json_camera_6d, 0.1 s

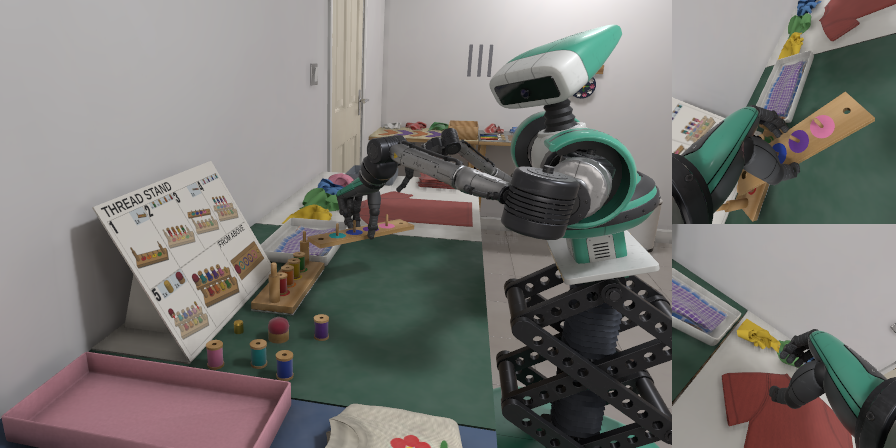R 169 -126 1642, -39 84 38, -87 -47 15, 47, tips 14 16 124, 21 78 125, 4 78 125, -13 78 122, -28 80 110. L 59 10 1180, 0 95 31, 51 27 -82, 50, tips 16 -14 124, 24 -80 125, 6 -80 125, -10 -43 56, -22 -42 50. Base. Camera 496, 1 -95 -30
{"right": {"position": [0.169, -0.126, 1.642], "rotation": [-0.307, 0.274, -0.911, -0.869, -0.472, 0.151], "gripper": 0.047, "thumb": [0.014, 0.016, 0.124], "index": [0.021, 0.078, 0.125], "middle": [0.004, 0.078, 0.125], "ring": [-0.013, 0.078, 0.122], "little": [-0.028, 0.080, 0.110]}, "left": {"position": [0.059, 0.010, 1.180], "rotation": [0.858, -0.157, 0.489, 0.514, 0.267, -0.815], "gripper": 0.050, "thumb": [0.016, -0.014, 0.124], "index": [0.024, -0.080, 0.125], "middle": [0.006, -0.080, 0.125], "ring": [-0.010, -0.043, 0.056], "little": [-0.022, -0.042, 0.050]}, "base": [0.000, 0.000, 0.000]}

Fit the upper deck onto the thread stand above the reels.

{"right": {"position": [0.169, -0.126, 1.642], "rotation": [-0.307, 0.274, -0.911, -0.869, -0.472, 0.151], "gripper": 0.047, "thumb": [0.015, 0.016, 0.124], "index": [0.021, 0.078, 0.125], "middle": [0.004, 0.078, 0.125], "ring": [-0.012, 0.079, 0.122], "little": [-0.028, 0.079, 0.110]}, "left": {"position": [0.047, 0.013, 1.169], "rotation": [0.767, -0.191, 0.612, 0.641, 0.239, -0.729], "gripper": 0.035, "thumb": [0.018, -0.044, 0.117], "index": [0.023, -0.064, 0.123], "middle": [0.006, -0.065, 0.122], "ring": [-0.010, -0.043, 0.055], "little": [-0.022, -0.042, 0.050]}, "base": [0.000, 0.000, 0.000]}
